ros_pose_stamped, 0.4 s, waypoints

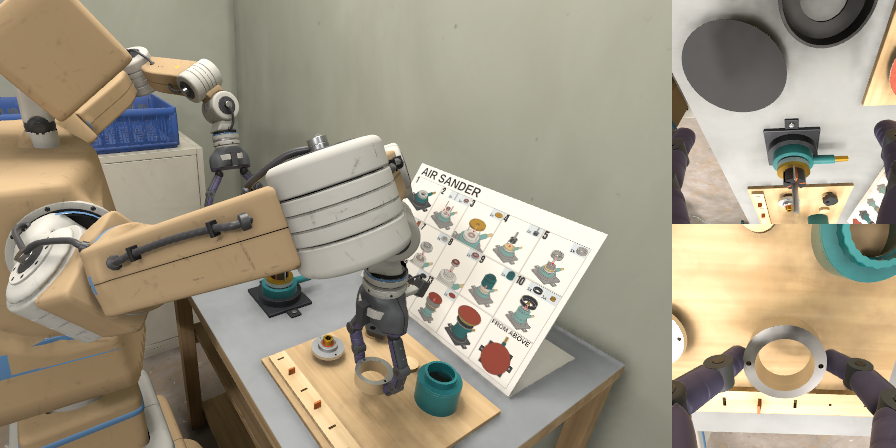R 380 -364 68, 0 0 -100, -1 -100 0, 51, tips 0 -34 146, 0 34 147. L 381 153 137, 0 -34 -94, 100 -1 0, 126, tips 0 75 146, 0 -74 147. Base. Camera 39 -721 524, 53 74 -41, 83 -56 5
right_pose: {position: {x: 0.3796, y: -0.3644, z: 0.0676}, orientation: {x: -1.000, y: 0.004, z: 0.001, w: 0.001}}
right_gripper: {position: 0.0512}
right_thumb: {thumb_x: 0.0000, thumb_y: -0.0336, thumb_z: 0.1461}
right_index: {index_x: 0.0000, index_y: 0.0343, index_z: 0.1466}
left_pose: {position: {x: 0.3810, y: 0.1535, z: 0.1368}, orientation: {x: 0.700, y: 0.693, z: -0.122, w: 0.124}}
left_gripper: {position: 0.1261}
left_thumb: {thumb_x: 0.0000, thumb_y: 0.0746, thumb_z: 0.1459}
left_index: {index_x: 0.0000, index_y: -0.0743, index_z: 0.1466}
base: {forward: 0.0000, left: 0.0000, turn_left: 0.000}

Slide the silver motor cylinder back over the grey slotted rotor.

right_pose: {position: {x: 0.3833, y: -0.2731, z: 0.1384}, orientation: {x: -1.000, y: 0.004, z: 0.003, w: 0.000}}
right_gripper: {position: 0.0367}
right_thumb: {thumb_x: 0.0000, thumb_y: -0.0199, thumb_z: 0.1431}
right_index: {index_x: 0.0000, index_y: 0.0138, index_z: 0.1417}
left_pose: {position: {x: 0.3810, y: 0.1543, z: 0.1366}, orientation: {x: 0.700, y: 0.693, z: -0.123, w: 0.124}}
left_thumb: {thumb_x: 0.0000, thumb_y: 0.0749, thumb_z: 0.1459}
left_index: {index_x: 0.0000, index_y: -0.0742, index_z: 0.1467}
base: {forward: 0.0001, left: 0.0001, turn_left: 0.000}
